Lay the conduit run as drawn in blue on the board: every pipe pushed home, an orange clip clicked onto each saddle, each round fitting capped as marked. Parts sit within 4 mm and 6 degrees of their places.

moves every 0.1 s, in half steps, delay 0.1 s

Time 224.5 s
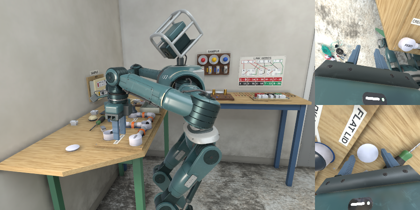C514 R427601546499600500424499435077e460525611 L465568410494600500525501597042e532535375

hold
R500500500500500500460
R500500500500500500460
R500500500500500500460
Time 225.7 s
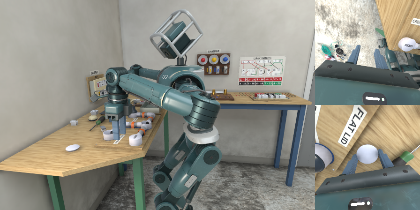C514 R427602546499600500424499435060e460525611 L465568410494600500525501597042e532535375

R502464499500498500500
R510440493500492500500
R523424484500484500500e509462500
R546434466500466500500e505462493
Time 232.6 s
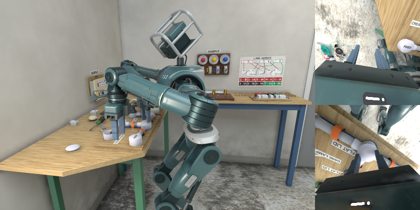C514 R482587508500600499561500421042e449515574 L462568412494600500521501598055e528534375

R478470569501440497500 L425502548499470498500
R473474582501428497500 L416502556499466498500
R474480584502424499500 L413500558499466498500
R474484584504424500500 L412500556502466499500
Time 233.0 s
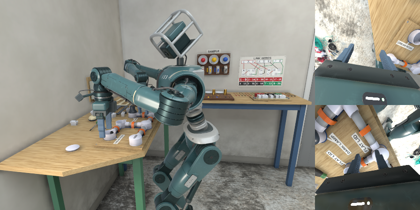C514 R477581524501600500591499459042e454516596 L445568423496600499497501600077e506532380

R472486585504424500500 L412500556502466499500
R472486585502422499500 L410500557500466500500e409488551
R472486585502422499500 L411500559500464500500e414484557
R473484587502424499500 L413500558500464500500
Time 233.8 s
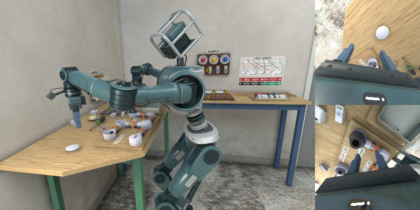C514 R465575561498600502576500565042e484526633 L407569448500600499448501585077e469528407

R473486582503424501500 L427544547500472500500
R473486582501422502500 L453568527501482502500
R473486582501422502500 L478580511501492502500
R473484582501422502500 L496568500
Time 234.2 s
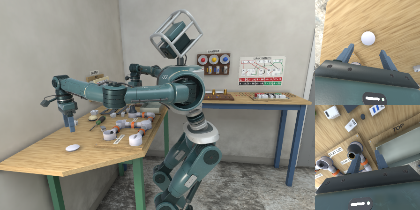C514 R459572579495600501529501596042e501532641 L397582456500600499436501577077e462534418

R472484580500424500500 L499542498
R474486579501428502500 L499520498
R475488572501432502500
R482490553501448502500
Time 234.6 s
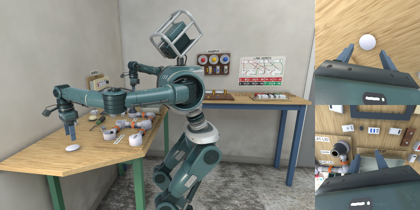C514 R453569596494600498476501597042e512535643 L397588455500600500436500577077e462536418

R489494532501468502500
R496498515501484502500
hold
hold
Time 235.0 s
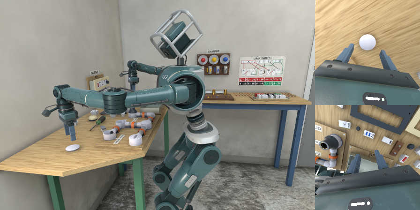C514 R452568600494600497462500592042e514535644 L397588455500600500436500577077e462536418

R499500498
hold
hold
hold
L500514500
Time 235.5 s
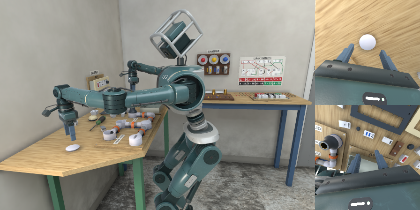C514 R452568600494600497462500592042e513535644 L397588455500600500436500577077e462536418

L501532502
L501552502
L500560500
L500552500
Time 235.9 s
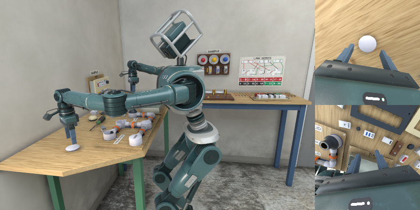C514 R452568600494600497462500592042e513535644 L397596456500600500436500577077e463541418

L500536500
L500516500
hold
L500500500
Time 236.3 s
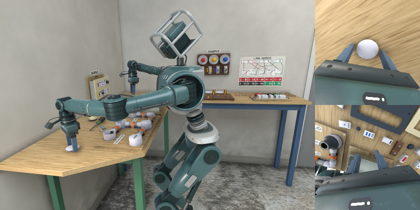C514 R452568600494600497462500592042e513535644 L397602456500600500436500577077e463543418

L500500500500500500460
L500500500500500500460
L500500500500500500460
L500500500500500500460
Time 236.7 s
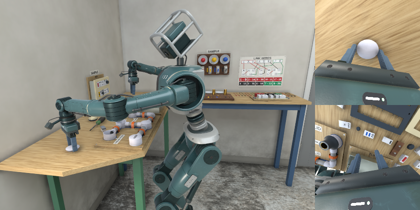C514 R452568600494600497462500592042e513535644 L397602456500600500436500577061e463543418

L500500500500500500490
L500500500500500500490
L500500500500500500490
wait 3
L500480500
L502458504
L511434514
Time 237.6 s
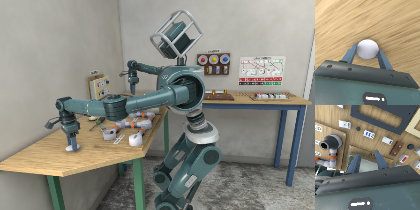C514 R452568600494600497462500592042e513535644 L397599456500600500436500577060e463541418

L527422532
L545436556500504500500
L559462576
L566484586499504498500
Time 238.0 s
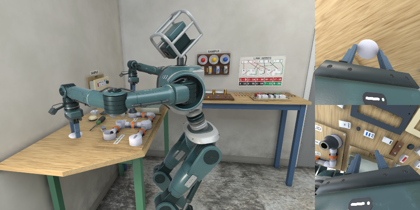C514 R452568600494600497462500592042e513535644 L404586464499600499438500578060e463536417

L568494589499506498500
L568500589502506499500
L570502588502504499500
L570502588502504499500
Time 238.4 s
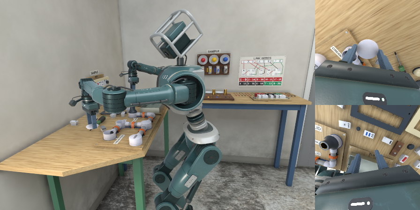C514 R452568600494600497462500592042e513535644 L419584484499600500440500580060e461536421

L567500587500506500500
L567500587
L567502587500504500500e483492553
L567506587502506499500
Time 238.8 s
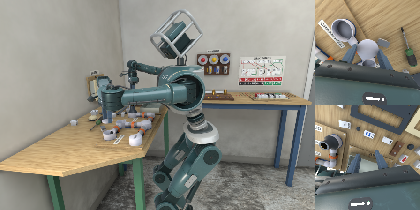C514 R452568600494600497462500592042e513535644 L434584502499600500443500582060e457535432

L560510577
L539520548
L516526519500502500500
L502518504
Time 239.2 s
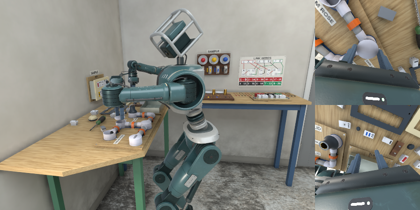C514 R452568600494600497462500592042e514534644 L445587516499600500445499583060e455537440

L498506501
hold
hold
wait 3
L500506500
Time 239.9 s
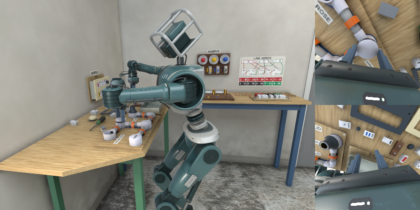C514 R452568600494600497462500592042e514534644 L445589516499600500445499584060e455537440

L499512498499500498500
L499514498
L500512500
L501510502
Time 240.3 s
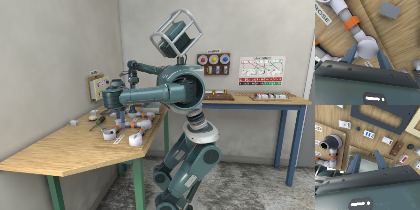C514 R452568600494600497462500592042e514534644 L445592516500600500445500584060e455538440

L500506500
hold
hold
hold
L500500500500500500500
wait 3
L500500500500500500510
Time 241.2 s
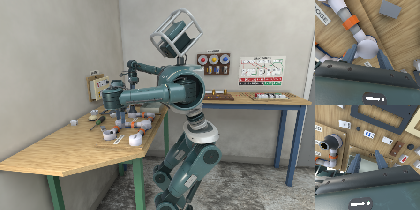C514 R452568600494600497462500592042e514534644 L445592516500600501446499584060e455539440

L500500500500500500508
hold
hold
L500498500
L502490499
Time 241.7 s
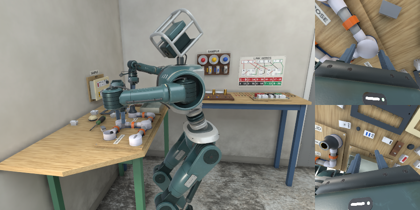C514 R452568600494600497462500592042e514534644 L445592516500600501446499584068e455539440

L502486499
hold
hold
L500500500500500500474
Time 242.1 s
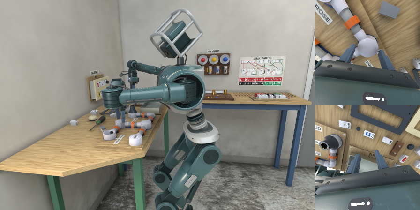C514 R452568600494600497462500592042e514534644 L445590516500600501446499584068e455538440

hold
hold
hold
hold
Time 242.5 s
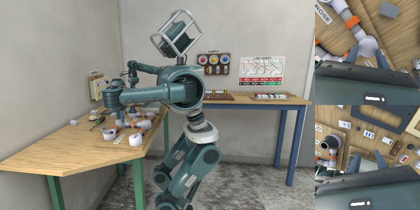C514 R452568600494600497462500592042e514534644 L445590516500600500446499584042e455538440

hold
hold
L500504500
L500508500
L500512500
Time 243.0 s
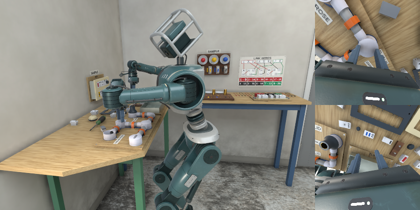C514 R452568600494600497462500592042e514534644 L445591516500600501446499584042e455538440

L500516500
L500522500
L500528500
L500530500
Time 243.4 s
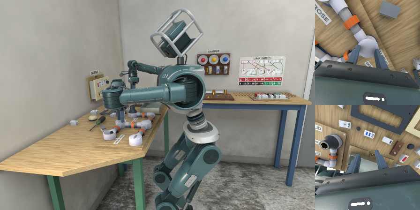C514 R452568600493600497462500592042e514534644 L445591516499600501445499584042e455538440

hold
hold
L500516500499500498500
L500508500
L500502500
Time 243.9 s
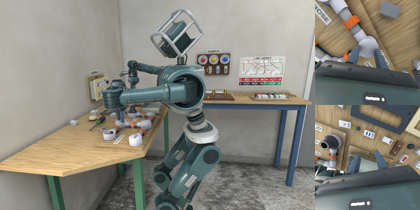C514 R452568600494600497462500592042e514534644 L445591516500600500446500584042e455538440

L500498500
L500496500
hold
hold
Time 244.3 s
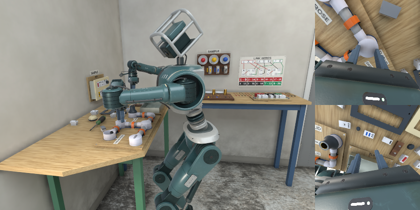C514 R452568600494600497462500592042e514534644 L445591516500600500446500584042e455538440

hold
R484500490501512497529 L501486493500502500500
R465500479501528497500 L506472479500504500500
R439502461501546497500 L510466448500512500500
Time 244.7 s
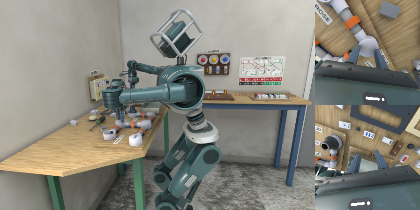C514 R449568599495600498468500595049e509533643 L445589515500600500446500584042e456537438

R419502448500562500500 L516466419498518501500
R408500440500570500500 L519472402498522501500
R403500438501574497500 L522478396500524500500
R405500437499574498500e397476439 L522482394500524500500
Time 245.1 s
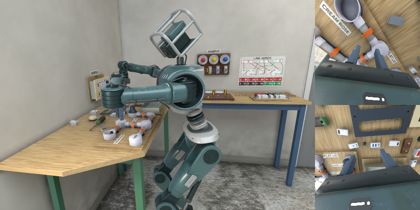C514 R432568588496600500513500599071e486530634 L449582497499600500458500591042e462534419

R406500439500574500500 L522484394498524501500
R404498440498574501500 L523484393498524501500
R406502439497574499500 L522484394498524501500
R406502439497574499500 L520484395498524501500
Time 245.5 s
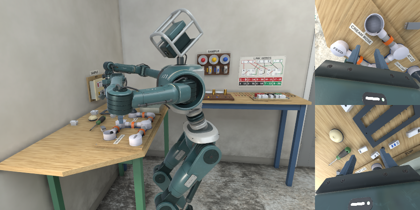C514 R411568574498600501563500577071e467526619 L453578474498600500475500597042e476534399

R406504439498572501500 L521484396500522500500
R408518440498570501500 L522484396500522500500
R416536446498566501500 L522484396498524501500
R440564465500546500500 L522484396498524501500
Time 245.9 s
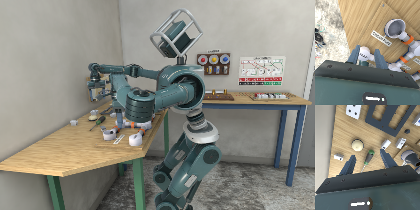C514 R392571561500600500594500535071e453527599 L457575451496600500492500600042e496534384

R470584484501524502500 L521484396498524501500
R489574496499508503500 L522484396498524501500
R496548500 L521484396500524500500
R498522501 L520484399501524502500
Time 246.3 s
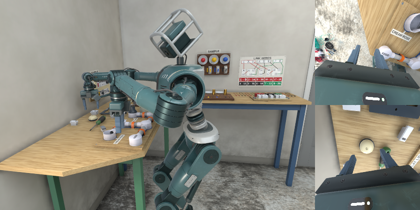C514 R386586557500600500598500519071e451533595 L462571429496600500510500599042e519534376

R500508500 L520486408499522503500
L515488430498516501500
L508492456500510500500
L502498481500506500500
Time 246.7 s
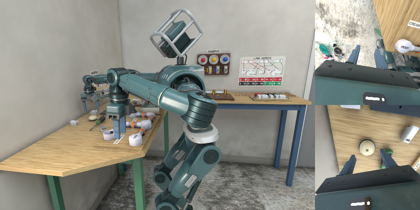C514 R386587557499600500598501519071e451534595 L465568411495600501524500597042e532534375

L502500495
L500500500
hold
hold
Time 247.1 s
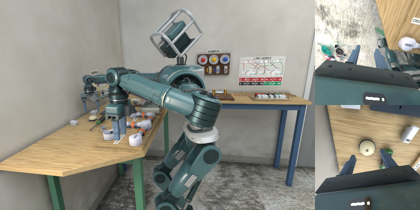C514 R386587557499600500598501519071e451534595 L465568410495600501525500597042e533534375

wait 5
R498500501
hold
hold
hold
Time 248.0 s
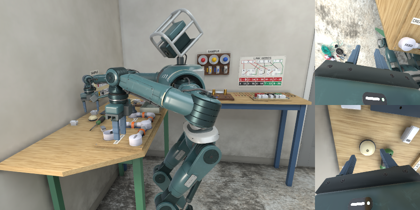C514 R385587558499600500598501519071e451534595 L465568410495600501525500597042e533534375

R499514498
R499528498
R500544500
R500550500
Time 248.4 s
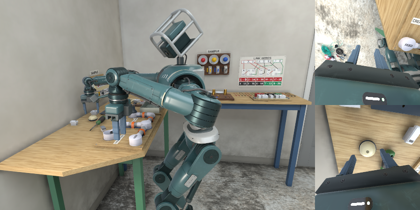C514 R385593557499600500598501519071e451536595 L465568410495600501525500597042e533534375

R500544500
R500530500
R500516500
hold
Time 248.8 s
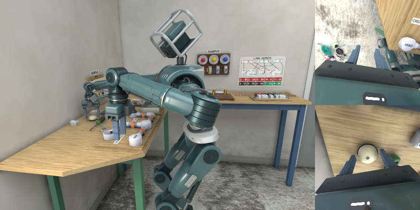C514 R385600557499600500598501519071e451539594 L465568410495600501525500597042e533534375

hold
R500498500500500500460
R500498500500500500460
R500500500500500500460
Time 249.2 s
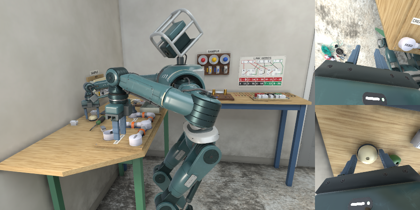C514 R385600557499600500598501519056e451539594 L465568410495600501525500597042e533534375

R500500500500500500460
R500500500500500500490
R500500500500500500490
R500500500500500500490
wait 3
R500484500
R501462497
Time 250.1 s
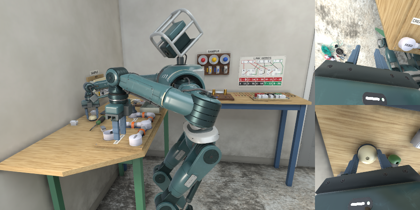C514 R385600557499600500598501519054e451539594 L465568410495600501525500597042e533534375

R509434487
R519422471500498500500
R534434446
R547460424500496500500
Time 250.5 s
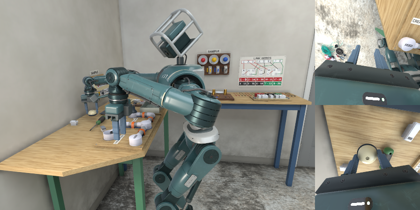C514 R388586553499600500598501520054e451532595 L465568410495600501525500597042e533534375

R554482411e493484481
R555492408499496498500
R557498408499494498500
R557500408500494500500
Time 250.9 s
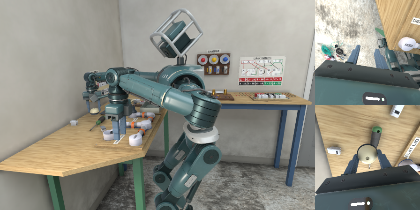C514 R400582534499600500597501523054e450530590 L465568410495600501525500597042e533534375

R556500410500496500500
R557500408500496500500
R555500408499496498500
R555500408499494498500
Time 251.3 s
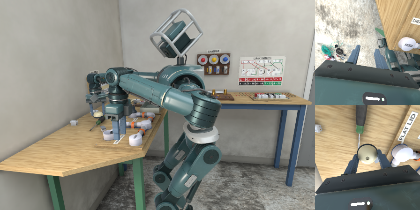C514 R413582514499600500596501526054e447530579 L465568410495600501525500597042e533534375

R556500410498494501500
R558500409498496501500
R555500408500496500500
R555502408500496500500
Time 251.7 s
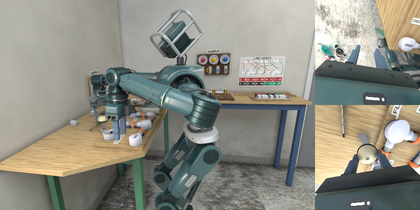C514 R425582494500600499596501530054e446530564 L465568410495600501525500597042e533534375

R553506412498496501500
R548510421498496501500
R530520452
R514526482500498500500
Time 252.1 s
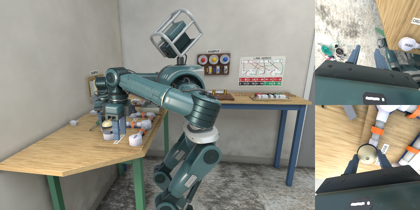C514 R436584476499600499594501533054e448531551 L465568410495600501525500597042e533534375

R502518499
hold
R498500501
hold
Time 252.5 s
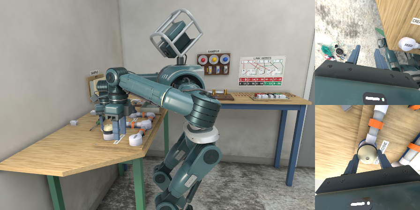C514 R436587476499600499594501533054e448532551 L465568410495600501525500597042e533534375

R500500500
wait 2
R499508498
R499514498
R499516498
R499514498
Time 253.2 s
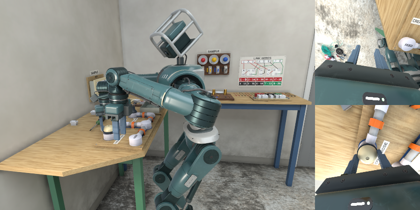C514 R436589475499600499594501533054e448533550 L465568410495600501525500597042e533534375

R500518500
R500520500
R500524500
R500530500
